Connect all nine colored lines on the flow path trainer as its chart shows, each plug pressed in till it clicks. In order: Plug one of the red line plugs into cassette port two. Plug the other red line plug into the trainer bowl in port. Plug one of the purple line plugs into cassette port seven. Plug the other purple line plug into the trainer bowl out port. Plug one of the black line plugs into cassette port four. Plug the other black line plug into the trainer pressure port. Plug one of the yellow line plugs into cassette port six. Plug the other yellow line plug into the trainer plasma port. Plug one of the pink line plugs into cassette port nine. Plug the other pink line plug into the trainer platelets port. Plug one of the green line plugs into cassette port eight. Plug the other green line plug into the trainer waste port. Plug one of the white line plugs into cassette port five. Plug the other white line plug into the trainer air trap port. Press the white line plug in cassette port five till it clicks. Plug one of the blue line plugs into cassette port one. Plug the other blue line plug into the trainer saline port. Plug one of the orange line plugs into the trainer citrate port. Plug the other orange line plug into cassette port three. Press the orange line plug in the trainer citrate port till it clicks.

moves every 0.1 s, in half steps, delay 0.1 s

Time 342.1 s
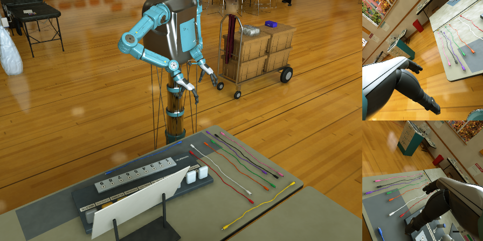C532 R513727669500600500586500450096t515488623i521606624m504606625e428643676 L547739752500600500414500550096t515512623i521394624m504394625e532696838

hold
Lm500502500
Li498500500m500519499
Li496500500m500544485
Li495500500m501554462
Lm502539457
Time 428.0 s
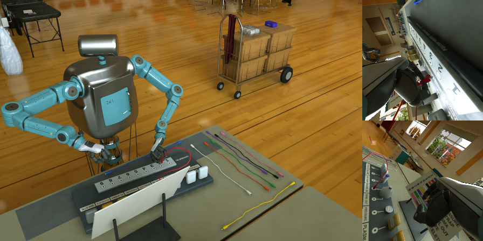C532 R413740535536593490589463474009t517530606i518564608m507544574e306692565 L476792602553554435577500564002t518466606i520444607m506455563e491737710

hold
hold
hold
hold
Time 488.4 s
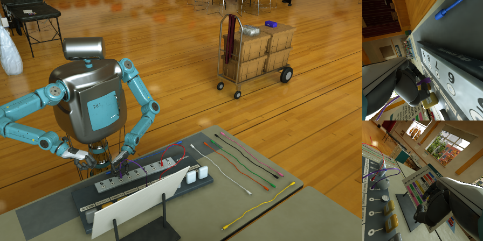C532 R398740523536593490589462475009t517530607i518564608m506543574e291691552 L421793570529555421594499534002t517466606i519443607m506455563e454751681

hold
hold
hold
hold
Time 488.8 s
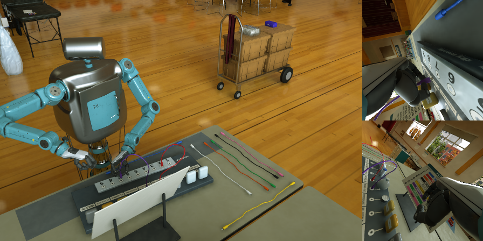C532 R398740523536593490589462475009t517530607i518564608m506543574e291691552 L421793570529555421594499534002t517466606i519443607m506455563e454751681

hold
hold
hold
hold
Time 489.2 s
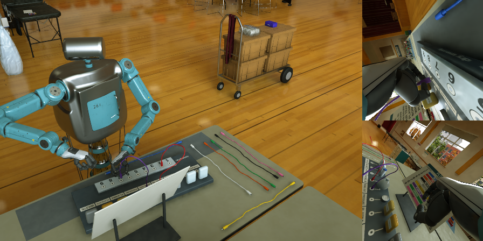C532 R398740523536593490589462475009t517530607i518564608m506543574e291691552 L421793570529555421594499534002t517466606i519443607m506455563e454751681

hold
L498504500
L496508500
L494514498
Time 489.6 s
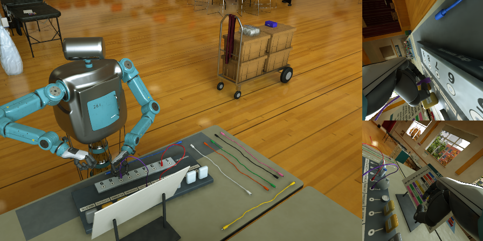C532 R398740523536593490589462475009t517530607i518564608m506543574e291691552 L421793570529555421594499534002t517466606i519443607m506455563e454751681

L494516498
L496514500
L500510500
L500506502
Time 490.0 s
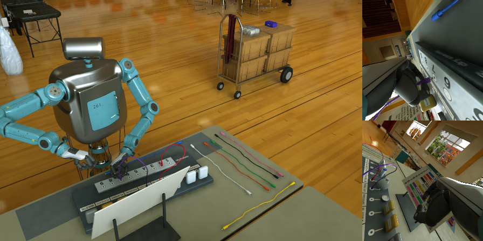C532 R398740523536593490589462475009t517530607i518564608m506543574e291691552 L420796570529555421594499534002t517466606i519443607m506455563e452752681

L500506502
L502506504
L502506504
L502506504t502493497i502508496
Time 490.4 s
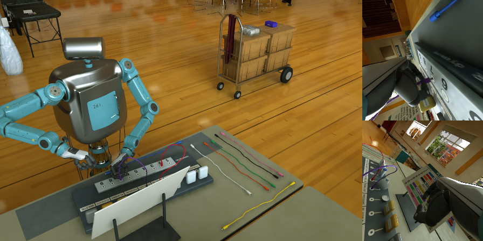C532 R398740523536593490589462475009t517530607i518564608m506543574e291691552 L420797571528554421594500534002t517466606i519443607m506455563e452752681

L502508504t502491496i502509495
L502508504t502490495i502510494
L502508506t502488495i502512493
L505508508t502487494i502513492
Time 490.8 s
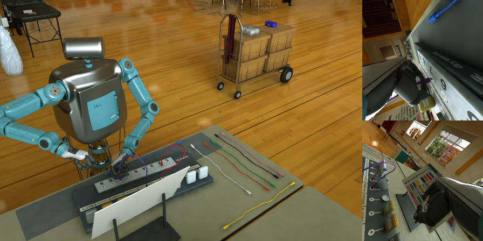C532 R398740523536593490589462475009t517530607i518564608m506543574e291691552 L420797571528554421594500534002t517465606i519443607m506455563e452752681

L504508506502500502500
L502508506i503514491
hold
hold
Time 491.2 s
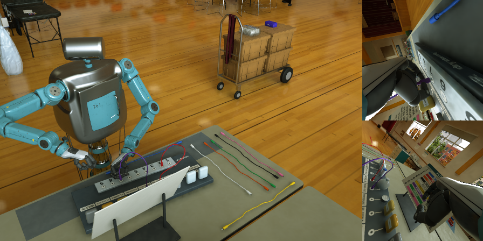C532 R398740523536593490589462475009t517530607i518564608m506543574e291691552 L420797571528555421594501534001t517465606i519443608m506455563e453752681

hold
hold
hold
L504510504t504485492i504516489
L506512504t504481489i504519486
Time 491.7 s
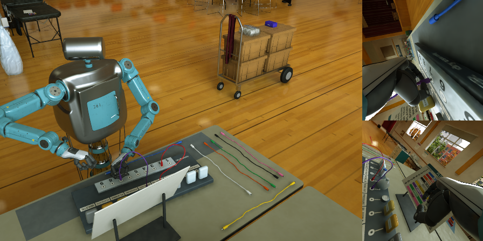C532 R398740523536593490589462475009t517530607i518564608m506543574e291691552 L420797572528555421594501534001t517465606i518443608m506455563e453752682

L506516504
L506518506
L507518508
L509520507
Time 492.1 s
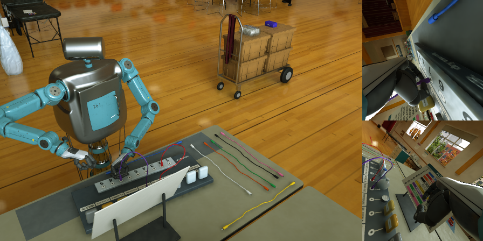C532 R398740523536593490589462475009t517530607i518564608m506543574e291691552 L420798571527554421594501533001t517464606i519443608m506455563e453751681

L509520507
hold
L509522507
L509526507
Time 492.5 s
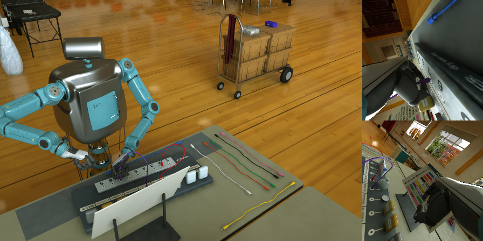C532 R398740523536593490589462475009t517530607i518564608m506543574e291691552 L420798572527554420594502533001t517464606i519443608m506455563e453751681

L507524508
L507520508
L507522508
hold
